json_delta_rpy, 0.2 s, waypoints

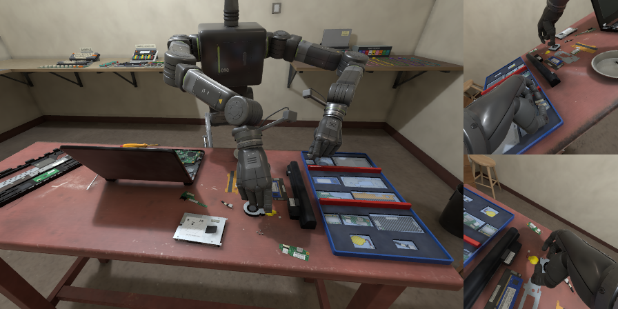R 759 -29 33, 4 24 -97, 97 -23 -1, 18, tips 17 24 106, 17 70 107, 6 44 74, -10 40 66, -21 39 60. L 583 171 22, -3 -28 -96, -90 43 -10, 7, tips 18 -31 107, 18 -61 108, 6 -44 64, -10 -41 57, -22 -41 52. Base. Camera 1098 -164 399, -83 12 -54, 16 99 -2

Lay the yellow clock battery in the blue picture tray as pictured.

{"right": {"position": {"x": 5.1, "y": 8.4, "z": -25.3}, "rotation": {"roll": 0.6, "pitch": -0.3, "yaw": 0.0}, "thumb": {"thumb_x": -0.4, "thumb_y": 0.3, "thumb_z": 0.0}, "index": {"index_x": 0.0, "index_y": 0.5, "index_z": 0.1}, "middle": {"middle_x": 0.0, "middle_y": 0.0, "middle_z": 0.2}, "ring": {"ring_x": 0.0, "ring_y": 0.0, "ring_z": 0.2}, "little": {"little_x": -0.2, "little_y": -0.5, "little_z": -0.2}}, "left": {"position": {"x": 0.5, "y": 0.3, "z": -2.1}, "rotation": {"roll": 0.3, "pitch": 0.1, "yaw": 0.1}, "grip": 0.00, "thumb": {"thumb_x": -0.4, "thumb_y": -2.5, "thumb_z": -2.0}, "index": {"index_x": 0.6, "index_y": 4.7, "index_z": -2.2}, "middle": {"middle_x": 0.0, "middle_y": -0.1, "middle_z": 0.0}, "ring": {"ring_x": -0.3, "ring_y": -0.3, "ring_z": -0.3}, "little": {"little_x": 0.5, "little_y": 0.1, "little_z": 0.0}}, "base": {"forward": 0.0, "left": -0.1, "turn_left": 0.0}}
